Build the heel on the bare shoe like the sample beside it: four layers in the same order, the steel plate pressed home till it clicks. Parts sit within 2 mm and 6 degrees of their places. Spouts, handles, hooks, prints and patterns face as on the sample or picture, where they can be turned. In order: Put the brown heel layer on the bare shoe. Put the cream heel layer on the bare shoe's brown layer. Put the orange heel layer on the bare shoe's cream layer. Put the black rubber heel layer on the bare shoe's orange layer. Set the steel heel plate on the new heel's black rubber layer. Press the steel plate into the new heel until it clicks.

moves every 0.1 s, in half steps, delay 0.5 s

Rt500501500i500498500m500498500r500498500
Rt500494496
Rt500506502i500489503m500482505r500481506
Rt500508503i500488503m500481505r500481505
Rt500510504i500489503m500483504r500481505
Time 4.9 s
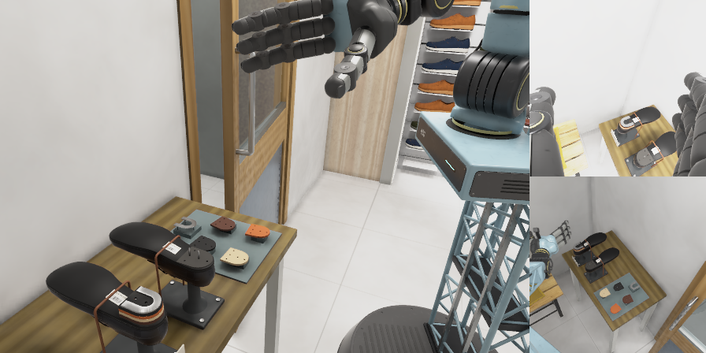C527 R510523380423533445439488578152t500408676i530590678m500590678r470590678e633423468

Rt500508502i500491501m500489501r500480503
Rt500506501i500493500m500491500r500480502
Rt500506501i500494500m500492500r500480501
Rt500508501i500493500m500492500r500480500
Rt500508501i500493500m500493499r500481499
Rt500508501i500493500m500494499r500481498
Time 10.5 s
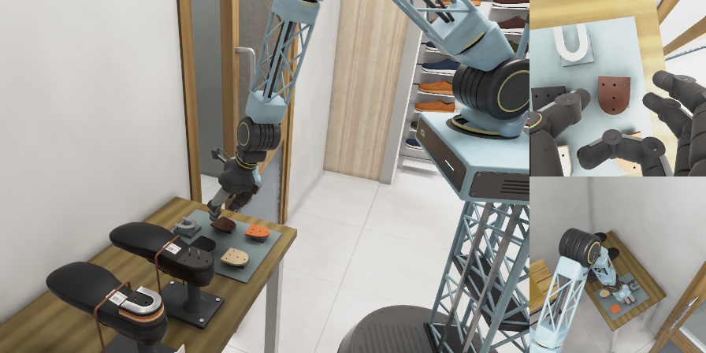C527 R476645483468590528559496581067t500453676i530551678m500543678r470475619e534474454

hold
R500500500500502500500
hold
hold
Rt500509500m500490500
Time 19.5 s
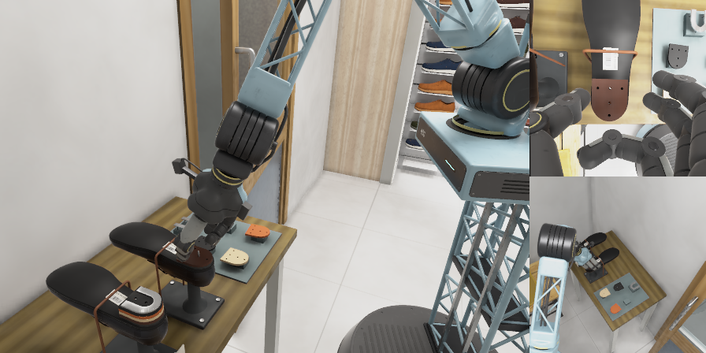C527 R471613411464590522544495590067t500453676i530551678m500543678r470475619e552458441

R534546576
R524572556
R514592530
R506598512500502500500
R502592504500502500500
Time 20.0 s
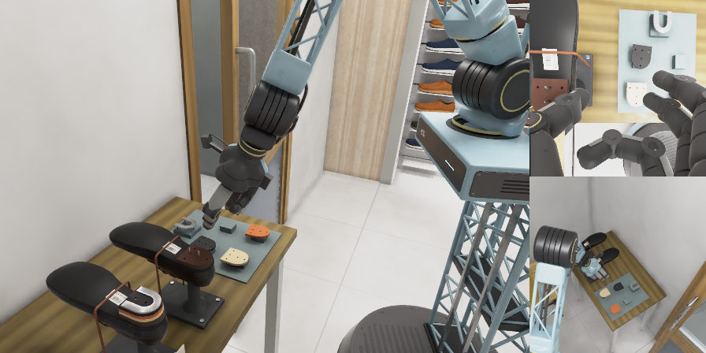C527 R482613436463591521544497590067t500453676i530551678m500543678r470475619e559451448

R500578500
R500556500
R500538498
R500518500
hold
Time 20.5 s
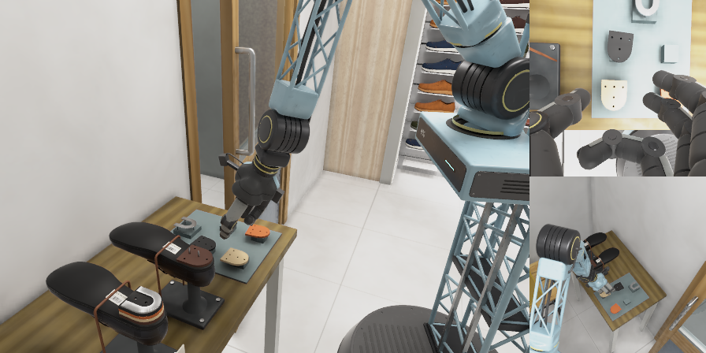C527 R487634446464591521544497590067t500453676i530551678m500543678r470475619e546464441

hold
hold
R500512500
R500524500
R500534500
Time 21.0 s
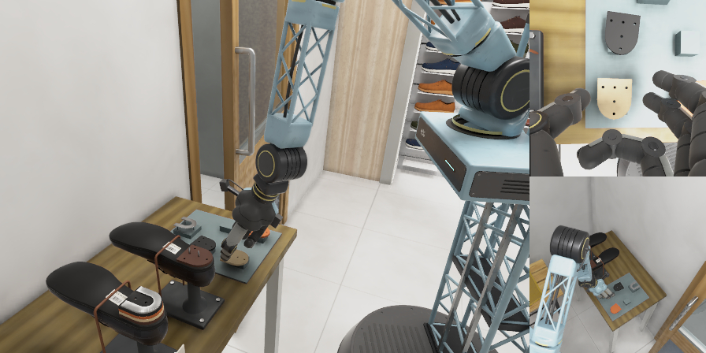C527 R487646446464591522544496590067t500453676i530551678m500543678r470475619e539471443

R500536500
R500532500
R500522500
R500510500
hold
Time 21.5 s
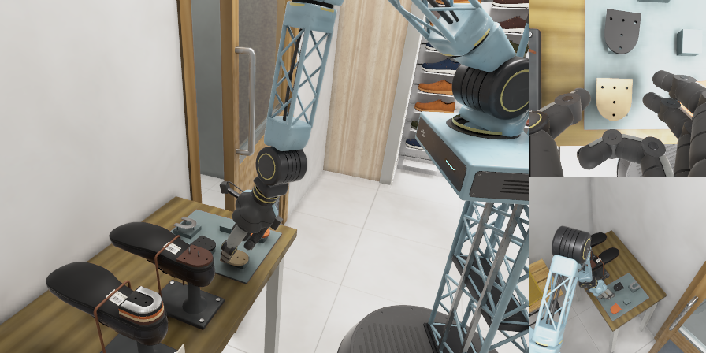C527 R487649446464591521544496590067t500453676i530551678m500543678r470475619e536475443

hold
hold
Rt500508500m500488500
hold
Rt500507500
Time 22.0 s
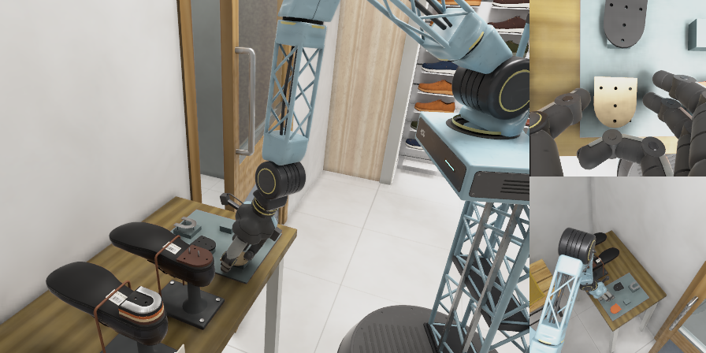C527 R487655446464591521544496590067t500453676i530551678m500543678r470475619e533480444

hold
Rt500505500m500494499
Rt500506500m500491498
Rt500508499m500488497
Rt500509499m500486496
Rt500510498m500484496
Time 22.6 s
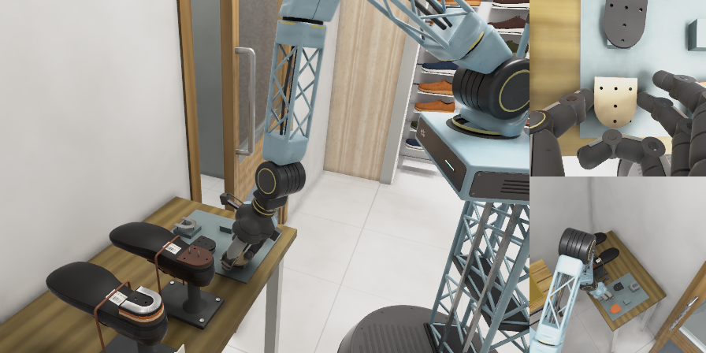C527 R487655446464591521544497590051t500459676i530551678m500534679r470475619e533479444

Rm500483495
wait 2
R500484500
R500464500
R500440496
R498424494
R496412490
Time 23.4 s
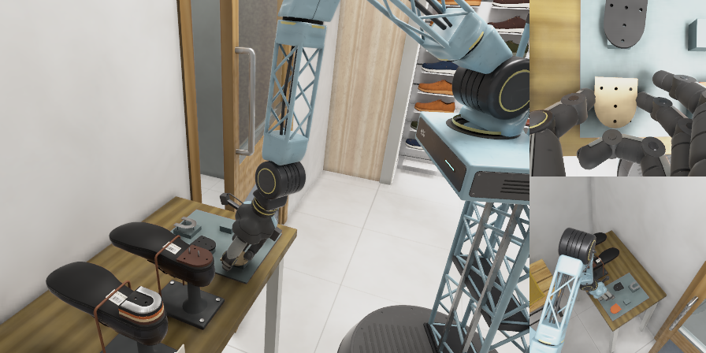C527 R487655446464591521544497590049t500460676i530551678m500532678r470475619e533479444

R494404486
R492402482500498500500
R490406478
R484418464
R476430446500500498500
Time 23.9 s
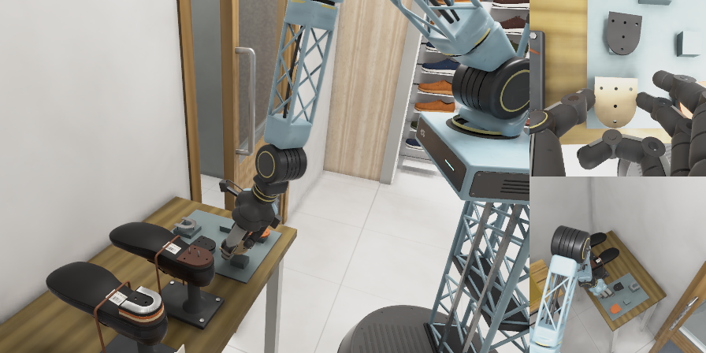C527 R486641445464591521544497590049t500460676i530551678m500532678r470475619e544466441

R466454426500498498500
R462478414
R459494406
R459500408498498500500
R464508418
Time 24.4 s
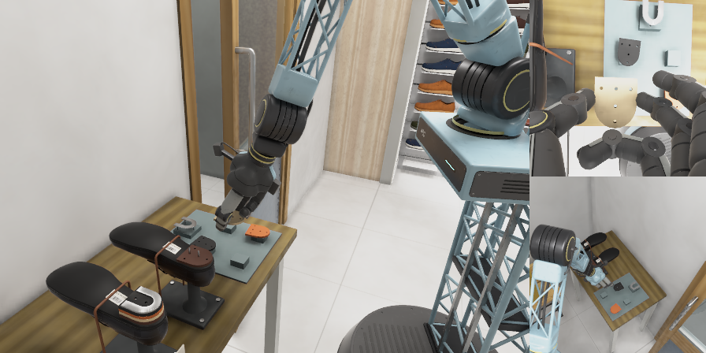C527 R483617437463591521543497590049t500460676i530551678m500532678r470475619e558452445

R472518434e476534464
R482526458
R492524480
R498516498
hold
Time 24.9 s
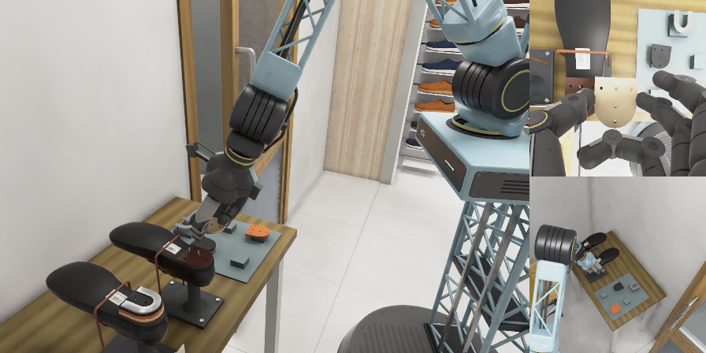C527 R473613415464591520542497591049t500460676i530551678m500532678r470475619e552458441

hold
hold
hold
R500502500
R500506500498500502500
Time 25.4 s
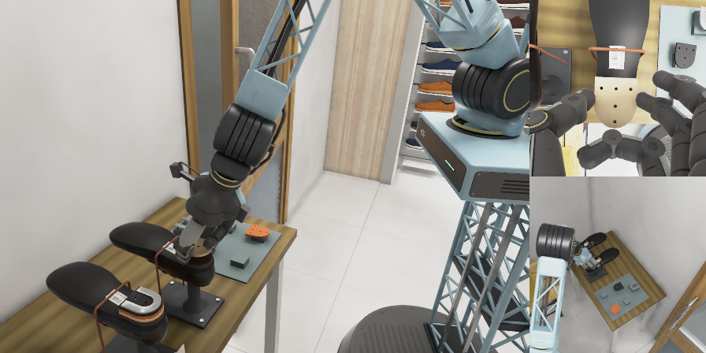C527 R469618407464591519542497591049t500460676i530551678m500532678r470475619e549463436

R500508500
R500508502
R500510502
R500510502
R502510500
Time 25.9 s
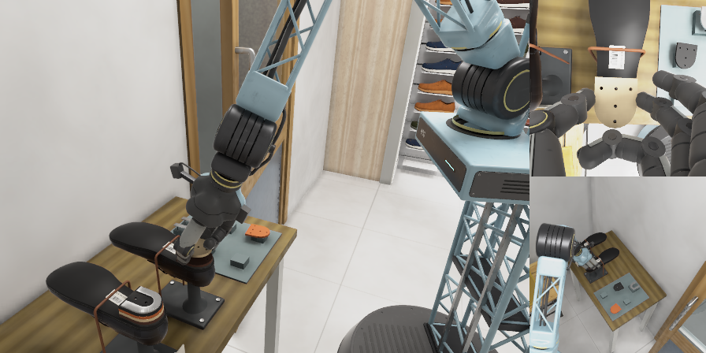C527 R469618407463591519542498591049t500460676i530551678m500532678r470475619e549463436

R502508500
R500510500
R500508500
R500506500
hold
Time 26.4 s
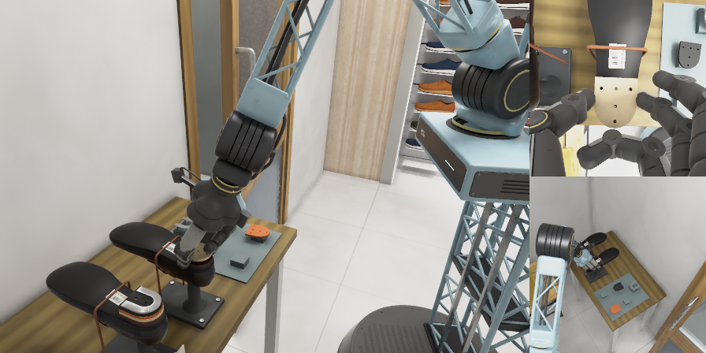C527 R469621407463591519542499591049t500460676i530551678m500532678r470475619e548464435

hold
Rt500493500m500511500
Rt500488500m500513500
Rt500484499m500514500
Rt500492500
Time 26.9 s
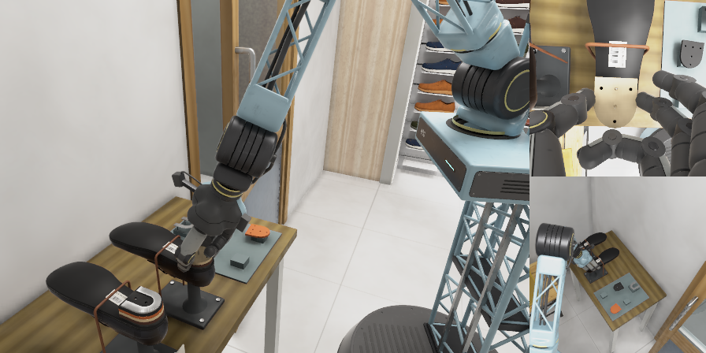C527 R469623407463591519542499591048t500460676i530551678m500532678r470475619e547465434

Rt500501500m500501500
Rt500505500m500497500
Rt500505500
hold
hold
hold
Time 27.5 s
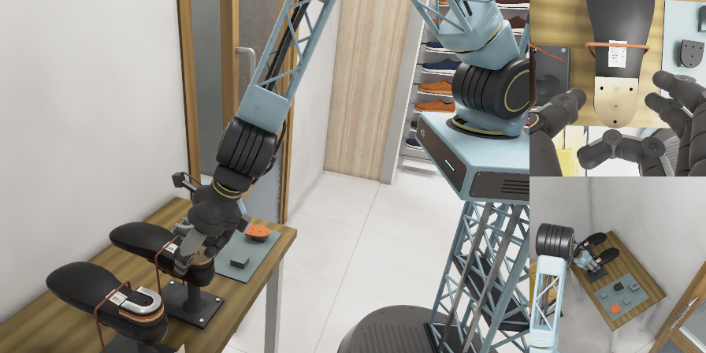C527 R469623407463591519542499591075t500448676i530551678m500546678r470475619e547465434

R500482500
R502464504
R510448520
R520448542
R530466568500498498500
R540488588500496498500
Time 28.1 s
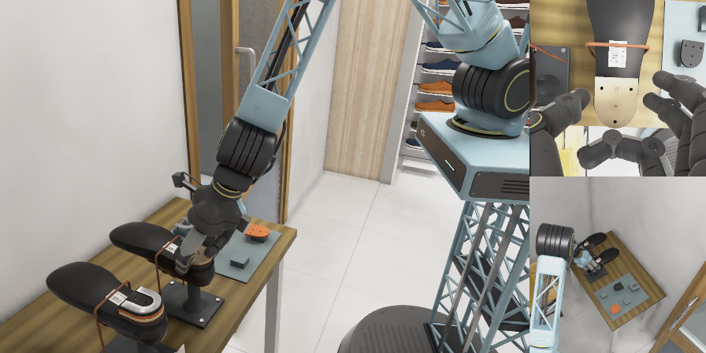C527 R469622407463591519542499591067t500453676i530551678m500543678r470475619e548464435

R545500598500496498500e532466526
R545504598502496498500e530470518
R545516596502496500500e520482512
R541528592502496500500e510492504
R534534574502496498500e502502488
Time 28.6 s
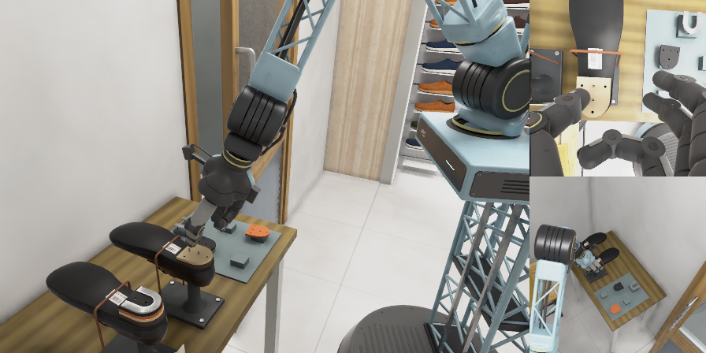C527 R475612420463591518540499591067t500453676i530551678m500543678r470475619e556454444

R526534556502496498500e494510478
R522536548e480512504
R522538548500498500500e466516540
R522542552500498500500e458520564
R522546552500496500500e456526564
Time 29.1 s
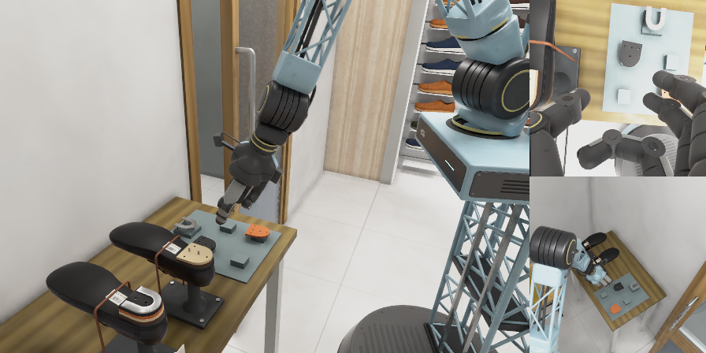C527 R487617444463591517536498593067t500453676i530551678m500543678r470475619e560450445

R524552554500496500500e456532556
R526558560500496500500e452538550
R528560564500496500500e452542556
R526558562
R524548552500498500500
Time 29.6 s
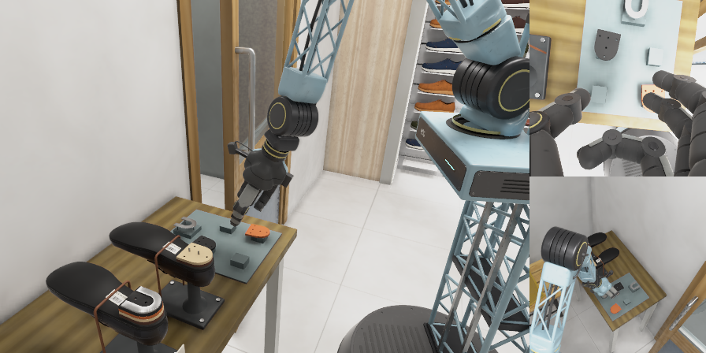C527 R493628457463591517534497594067t500453676i530551678m500543678r470475619e552455455

R518534538
R510520520
R504510510
hold
hold
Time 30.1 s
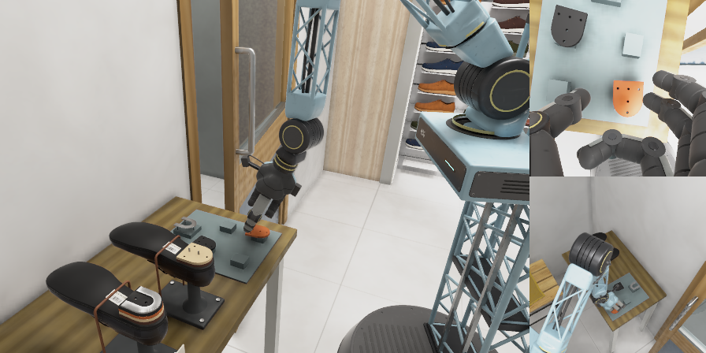C527 R500643472462591516531497595067t500453676i530551678m500543678r470475619e540466471

hold
R500510500
R498522500500502500500
R498534500
R498538500500502500500
R502532500
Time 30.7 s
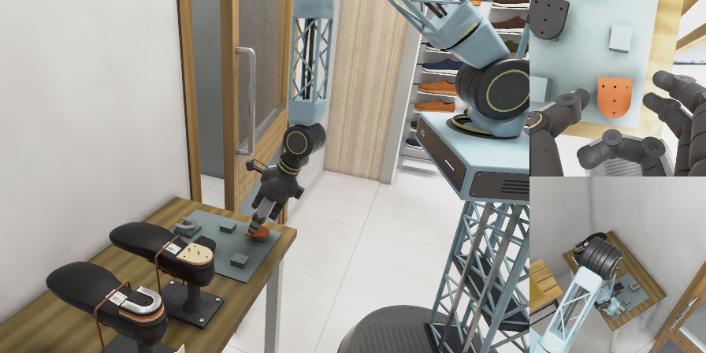C527 R501646475462591516531497595067t500453676i530551678m500543678r470475619e538468475

R500520500
R500510500
hold
hold
hold
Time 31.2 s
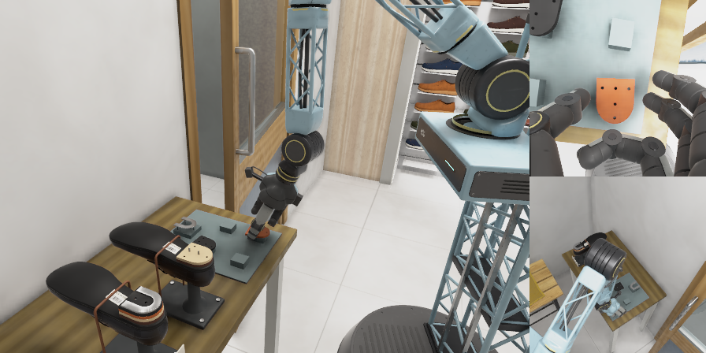C527 R501653475463591516532496595067t500453676i530551678m500543678r470475619e533476476

Rt500509500m500488500
hold
Rm500490500
hold
Rt500504499m500495500
Rt500505499m500492499
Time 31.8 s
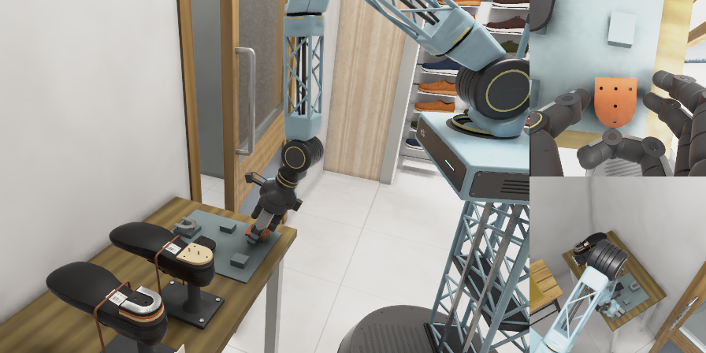C527 R501655475463591516532497595066t500453676i530551678m500543678r470475619e532477477

Rt500507498m500490499
Rt500508498m500488498
Rt500508498m500486497
Rt500509498m500485496
hold
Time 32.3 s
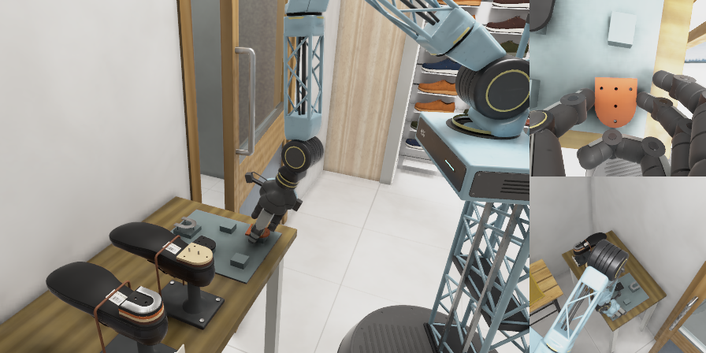C527 R501655475463591516532497595050t500460676i530551678m500533679r470475619e532477477

hold
R500482500
R498462496
R492442476500502500500
R482434456
R476430442502502498500e552440426
R474432440502504498500e552446438
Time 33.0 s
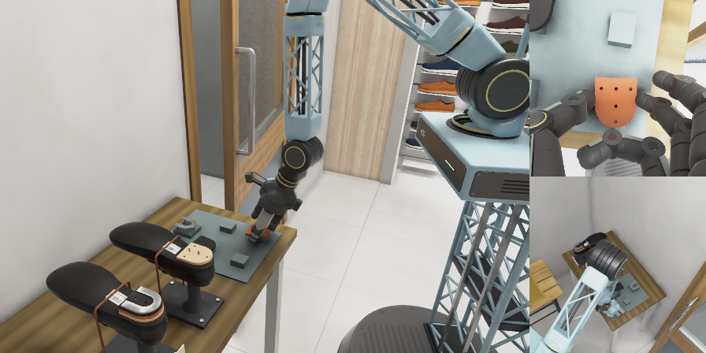C527 R501655475463591516532497595048t500461676i530551678m500532679r470475619e533476477

R472436440e548456450
R474442442500504498500e546462450
R476446444502504498500e546466438
R476448448502504500500e542472444
R478450448500504500500e532476478
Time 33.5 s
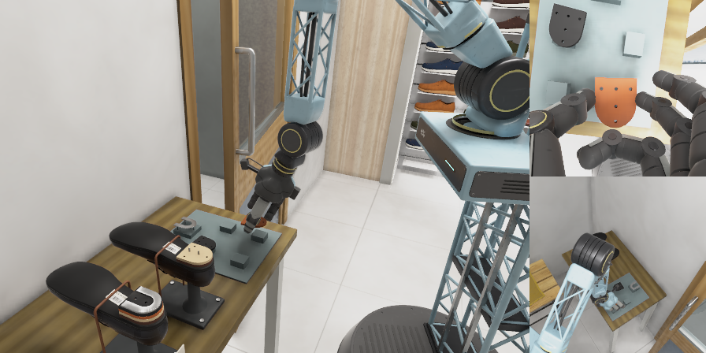C527 R497639466463591517534496594048t500461676i530551678m500532679r470475619e545461463

R476452448500504500500e518482514
R470454436500504500500e510490520
R464456420502506498500
R459466406502506498500
R457480402
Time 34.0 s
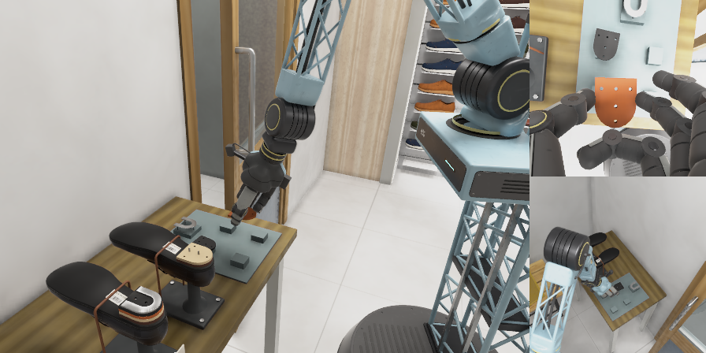C527 R490624451464591519537495593048t500461676i530551678m500532679r470475619e556452451

R455494402500504500500
R453500402500504500500
R457508410
R466516424500502502500
R480524454
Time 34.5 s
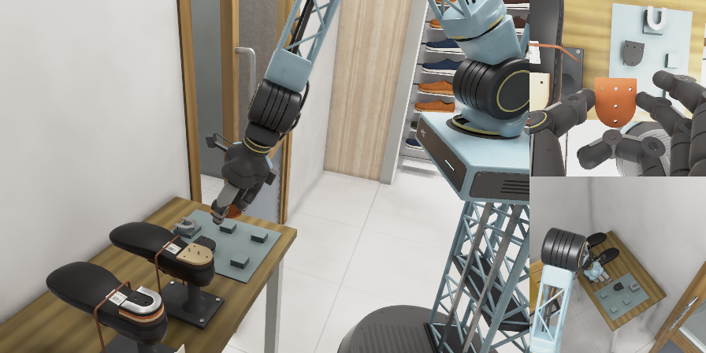C527 R481613431466592522541494591048t500461676i530551678m500532679r470475619e555453451

R490526478
R498518496
R500506500
hold
hold
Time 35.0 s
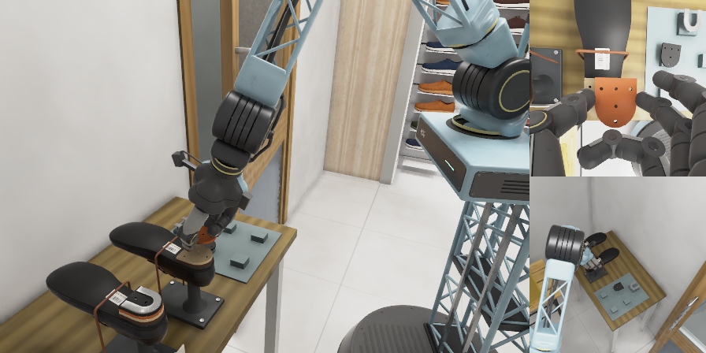C527 R470615408467592523544493590048t500461676i530551678m500532679r470475619e546463443

hold
R500502502498500500500
R500506502
R500508502
R500508500
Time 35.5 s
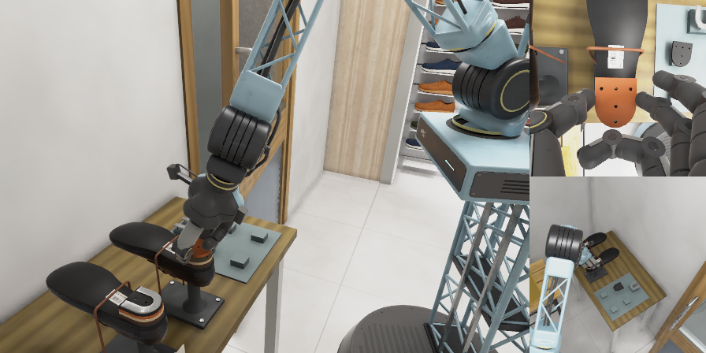C527 R469618407466591523544494590048t500461676i530551678m500532679r470475619e545465441

R500508500
R500508502
R500508502e498504492
R500508500e500504492
Re500502496
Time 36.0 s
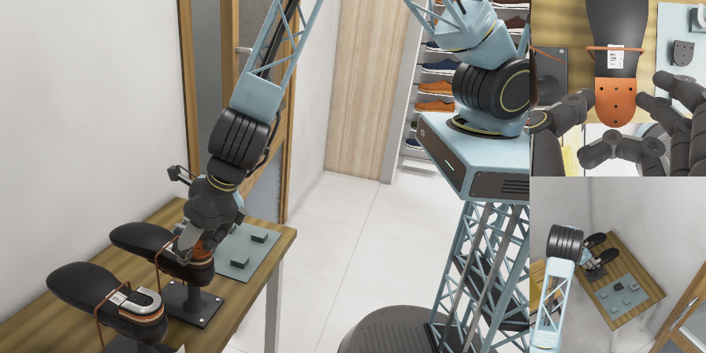C527 R469619407466592522544494590048t500461676i530551678m500532679r470475619e544466442

hold
hold
hold
Rt500490500m500513500
Rt500484500
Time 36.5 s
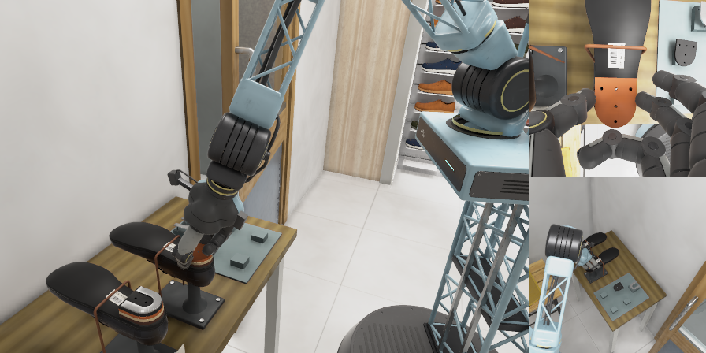C527 R469621407466592522544494590048t500461676i530551678m500532679r470475619e544467440

Rt500481499m500513500
Rt500494500m500505500
Rt500503500m500499499
Rt500507500m500496499
Rt500506500
hold
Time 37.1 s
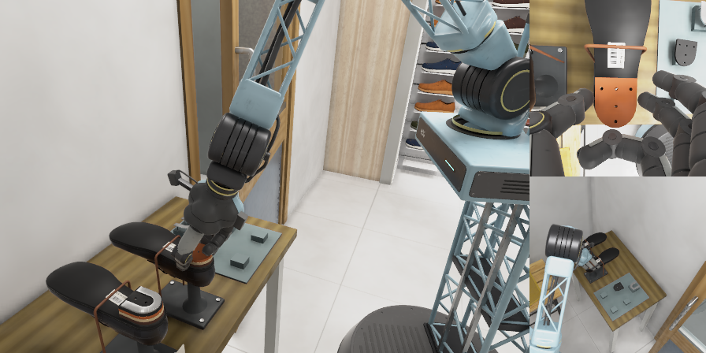C527 R469621407466592522544494590067t500451676i530551678m500542679r470475619e544467440

hold
hold
R500482500
R500464506
R498454532
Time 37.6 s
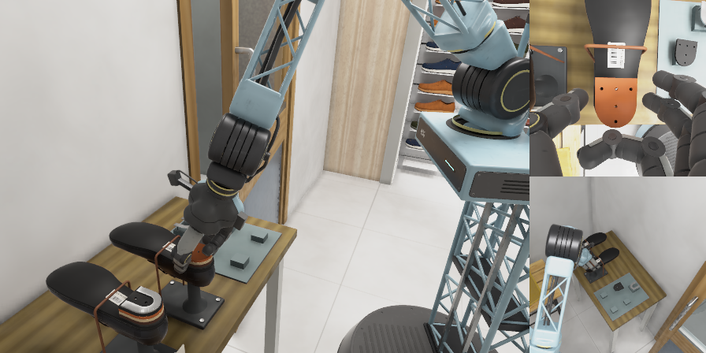C527 R469621407466592522544494590066t500452676i530551678m500541678r470475619e544467440

R496460562
R493476588500502500500
R489492602500504502500
R489500610500504502500e508482540
R489500610500504502500e508484540
R491502610500504502500e506488540
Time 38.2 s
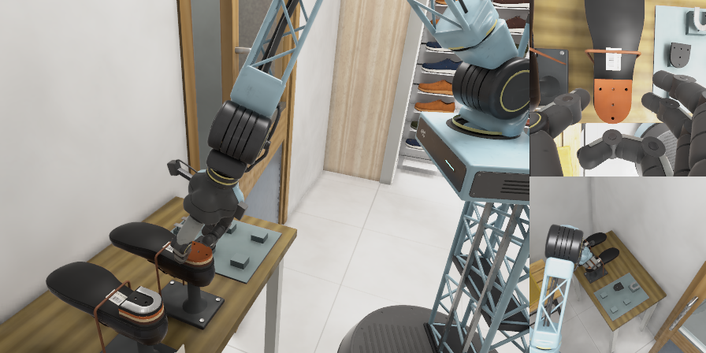C527 R469614411466591522543494590065t500453676i530551678m500541678r470475619e547461446

R493512608500504502500
R491536596500504502500
R492562576500504502500
R496590546502504504500
R500602518502504504500
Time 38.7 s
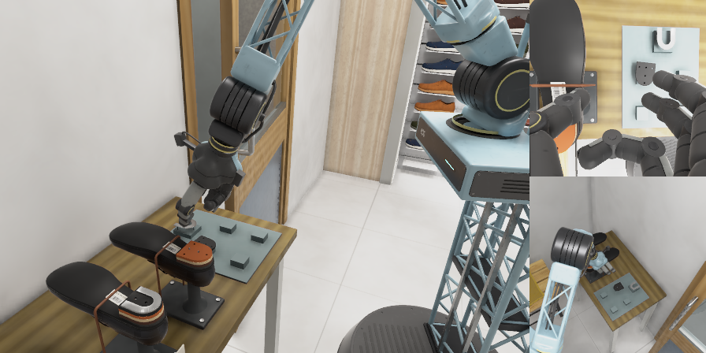C527 R466612438465591523546495589065t500453676i530551678m500541678r470475619e550456458

R502600502
R500586500500502502500
R500564500500502502500
R500542498
R500520498
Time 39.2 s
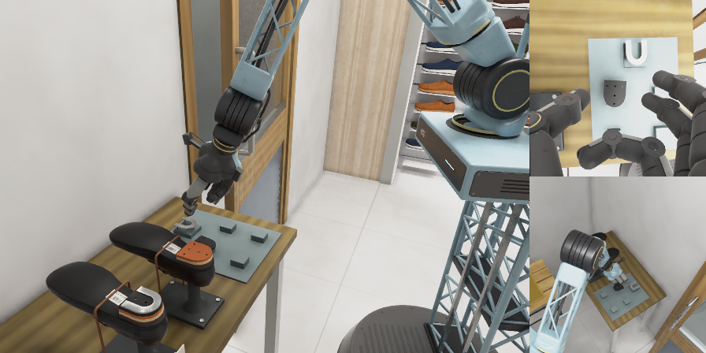C527 R465628458464590524549496587065t500453676i530551678m500541678r470475619e541466456

hold
hold
hold
R500512500
R498524502
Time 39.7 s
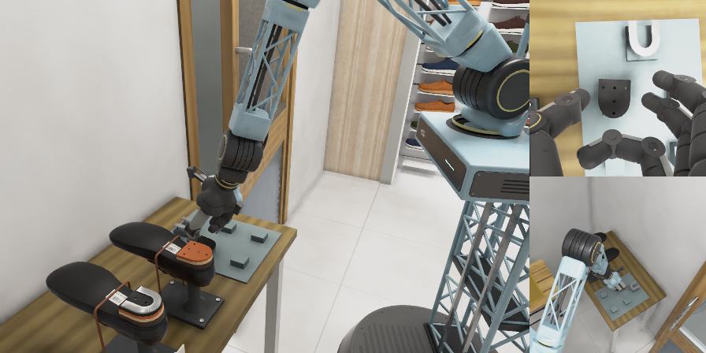C527 R465645458464590525551497586065t500453676i530551678m500541678r470475619e533477450

R498534500e484528490
R500538500500502500500
R502530500
R500520502
R498508500
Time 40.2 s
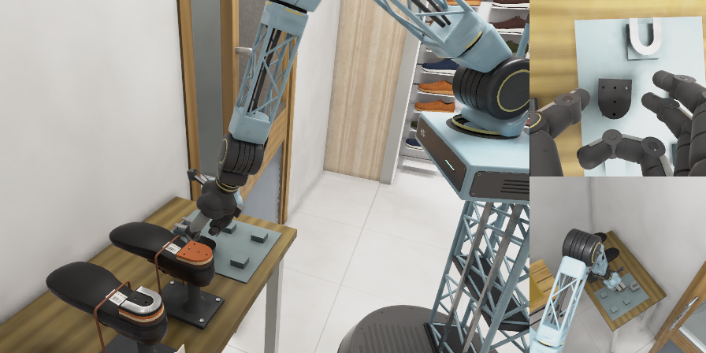C527 R465647458464590525551497586065t500453676i530551678m500541678r470475619e532479450

hold
hold
hold
Rt500509500m500489500
hold
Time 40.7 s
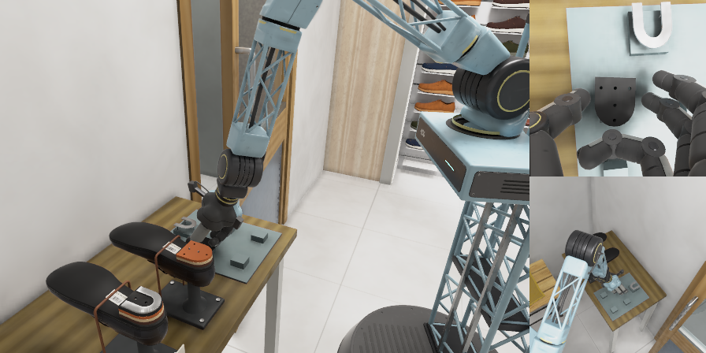C527 R464655459464590525552497586065t500453676i530551678m500541678r470475619e529484449

Rt500507500m500492500
hold
Rt500504500m500496500
Rt500506500m500493500
Rt500507500m500491499
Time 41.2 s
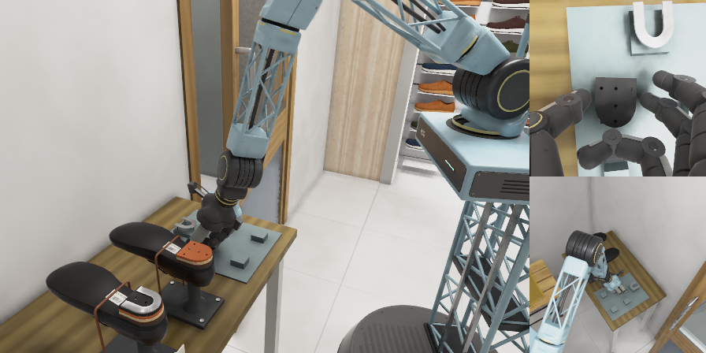C527 R464655458464590525552497586052t500458676i530551678m500534678r470475619e529484449

Rt500507500m500490499
Rt500508500m500489498
Rt500508499m500487496
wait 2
R500484500
R500462500
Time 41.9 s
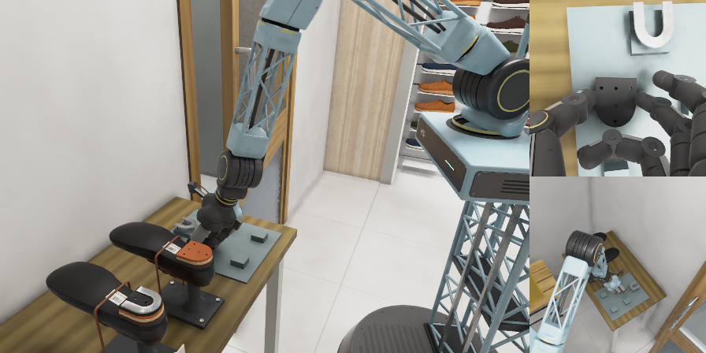C527 R464655458464590525551497586047t500461677i530551678m500532679r470475619e529484449

R502434492500498500500
R504416484
R502402478500498500500
R502398474500496500500
R504398468
R506402460500496498500
R506418440500496498500
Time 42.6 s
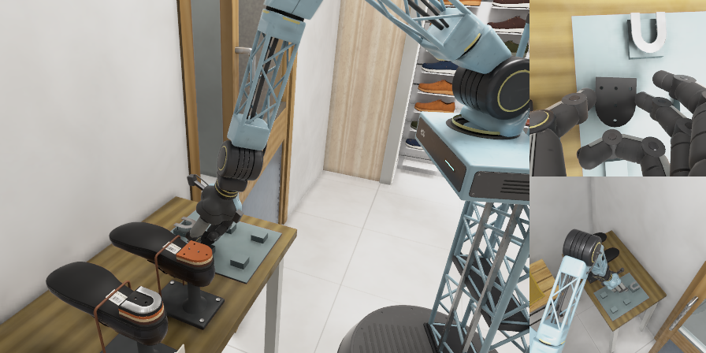C527 R465645457464590525551497586047t500461677i530551678m500532679r470475619e535474449

R508438420500494498500
R509464402
R509486394500496500500
R511498392500496500500e500510448
R511502394500496500500
